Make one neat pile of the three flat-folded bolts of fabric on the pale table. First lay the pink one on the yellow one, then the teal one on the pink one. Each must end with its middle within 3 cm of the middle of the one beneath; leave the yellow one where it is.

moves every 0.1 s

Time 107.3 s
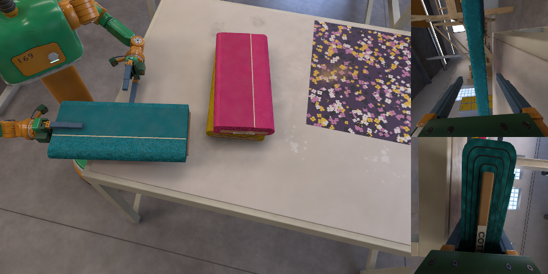C563 R411703358600500499500400499044e311676345 L442703391499500400500600500080e401687478

L497497465
L498497457
R500496501 L498497459500499500500
L497498469
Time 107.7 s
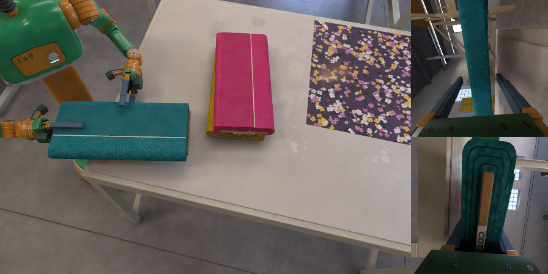C563 R412702358600500499500400500044e311676345 L441702373499500400500600500080e409694473

L497499480
L498499491
L499499497
hold
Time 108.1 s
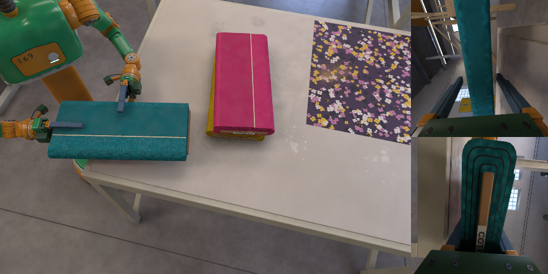C563 R412702358600500499500400500044e311676345 L441702369499500400500600500080e412696470

L499500501499500500460
L499500501499500500460
L499500501500500499460
L499500501500500499460
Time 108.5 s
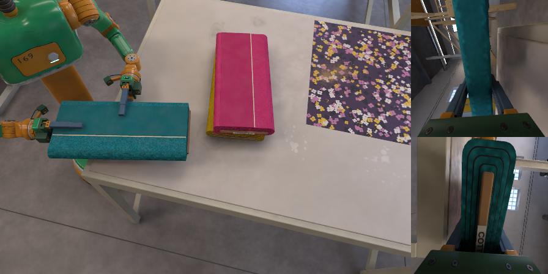C563 R412702358600499499499400500043e311676345 L441702369499500400500600500043e411696470

L499499501500500500490
L499499501500500500490
R499499501500500496538 L499499501500500500490
L499499501499500500490
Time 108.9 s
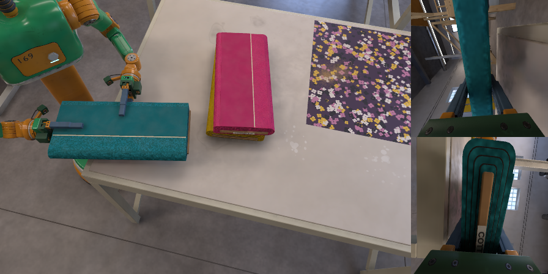C563 R412702358600498499498400500055e311676345 L441703369499502400500600502043e412696470

hold
hold
R499500502
hold
